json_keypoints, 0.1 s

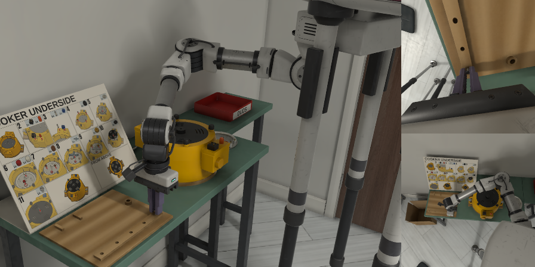R 334 480 793, 0 0 -100, 96 27 0, 9. Base. Camera -461 1044 1447, 68 -61 -41, -65 -76 4
{"arm": {"points": [333.6, 479.1, 912.8, 319.5, 475.7, 792.7, 347.7, 483.6, 792.8]}, "base": [0.0, 0.0, 0.000]}

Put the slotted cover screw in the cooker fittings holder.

{"arm": {"points": [333.6, 479.1, 909.7, 323.9, 476.9, 789.7, 343.3, 482.4, 789.8]}, "base": [-0.1, -0.2, 0.000]}
